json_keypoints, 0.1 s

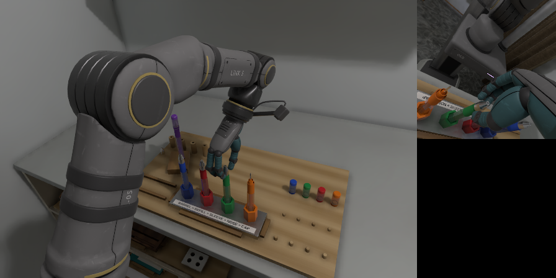R 401 -23 959, 0 0 -100, -93 37 0, 18, tips 13 24 104, 20 55 105, 5 55 105. Base. Camera 23 -215 1354, 69 42 -59, 46 -89 -9
{"arm": {"points": [400.9, -23.0, 1078.7, 418.7, -29.7, 958.7, 383.4, -15.6, 958.7], "thumb": [12.6, 24.1, 104.0], "index": [19.8, 54.9, 105.2], "middle": [5.2, 54.5, 104.9]}, "base": [0.0, 0.0, 0.000]}

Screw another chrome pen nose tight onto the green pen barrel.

{"arm": {"points": [400.9, -22.5, 1078.6, 418.8, -28.4, 958.6, 383.1, -16.0, 958.6], "thumb": [12.8, 24.8, 104.1], "middle": [5.2, 54.1, 104.9]}}
